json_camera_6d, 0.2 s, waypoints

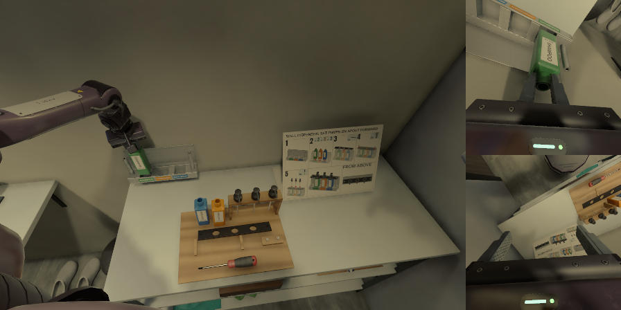R 389 14 280, 0 68 73, -96 -20 19, 110. L -374 -29 802, -16 41 90, -89 33 -31, 23. Base. Head 16 47. Camera 813, 0 -68 -73
{"right": {"position": [0.389, 0.014, 0.280], "rotation": [-0.276, 0.704, -0.655, -0.961, -0.203, 0.188], "gripper": 0.110}, "left": {"position": [-0.374, -0.029, 0.802], "rotation": [0.427, 0.848, -0.315, -0.891, 0.334, -0.308], "gripper": 0.023}, "base": [0.000, 0.000, 0.000], "head": [0.280, 0.820]}

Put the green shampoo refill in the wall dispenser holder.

{"right": {"position": [0.389, 0.013, 0.280], "rotation": [-0.276, 0.704, -0.654, -0.961, -0.204, 0.186], "gripper": 0.110}, "left": {"position": [-0.373, -0.028, 0.804], "rotation": [0.425, 0.849, -0.315, -0.891, 0.333, -0.308], "gripper": 0.000}, "base": [0.000, 0.000, 0.000], "head": [0.280, 0.820]}
